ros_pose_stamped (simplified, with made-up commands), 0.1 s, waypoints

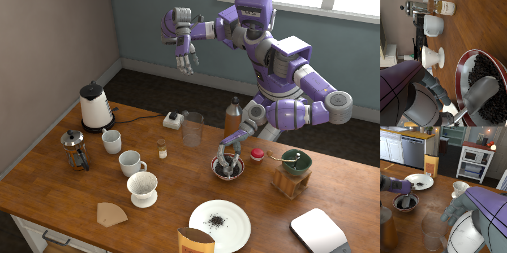R 410 -11 301, -26 34 -91, 79 61 0, 60, tips 15 9 124, 21 84 126, 4 85 126, -12 84 122. L 480 379 97, 41 62 -67, -84 54 -1, 12, tips 15 -33 124, 21 -60 125, 4 -62 126, -12 -57 121. Camera 1068 1094 1121, -37 -64 -67, -86 50 -1
right_pose: {position: {x: 0.4105, y: -0.0113, z: 0.3010}, orientation: {x: -0.429, y: -0.877, z: -0.097, w: 0.193}}
right_gripper: {position: 0.0598}
right_thumb: {thumb_x: 0.0148, thumb_y: 0.0094, thumb_z: 0.1242}
right_index: {index_x: 0.0208, index_y: 0.0838, index_z: 0.1258}
right_middle: {middle_x: 0.0038, middle_y: 0.0846, middle_z: 0.1256}
right_ring: {ring_x: -0.0124, ring_y: 0.0844, ring_z: 0.1219}
left_pose: {position: {x: 0.4802, y: 0.3792, z: 0.0968}, orientation: {x: -0.438, y: 0.802, z: 0.191, w: 0.359}}
left_gripper: {position: 0.0123}
left_thumb: {thumb_x: 0.0152, thumb_y: -0.0335, thumb_z: 0.1244}
left_index: {index_x: 0.0215, index_y: -0.0600, index_z: 0.1251}
left_middle: {middle_x: 0.0041, middle_y: -0.0615, middle_z: 0.1256}
left_ring: {ring_x: -0.0120, ring_y: -0.0568, ring_z: 0.1208}

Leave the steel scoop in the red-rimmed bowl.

right_pose: {position: {x: 0.4107, y: -0.0104, z: 0.3010}, orientation: {x: -0.429, y: -0.877, z: -0.098, w: 0.194}}
right_gripper: {position: 0.0597}
right_thumb: {thumb_x: 0.0149, thumb_y: 0.0097, thumb_z: 0.1242}
right_middle: {middle_x: 0.0038, middle_y: 0.0843, middle_z: 0.1256}
right_ring: {ring_x: -0.0124, ring_y: 0.0837, ring_z: 0.1218}
left_pose: {position: {x: 0.4793, y: 0.3766, z: 0.1048}, orientation: {x: -0.438, y: 0.802, z: 0.192, w: 0.359}}
left_gripper: {position: 0.0188}
left_thumb: {thumb_x: 0.0153, thumb_y: -0.0295, thumb_z: 0.1244}
left_index: {index_x: 0.0214, index_y: -0.0626, index_z: 0.1251}
left_middle: {middle_x: 0.0041, middle_y: -0.0643, middle_z: 0.1256}
left_ring: {ring_x: -0.0120, ring_y: -0.0641, ring_z: 0.1218}
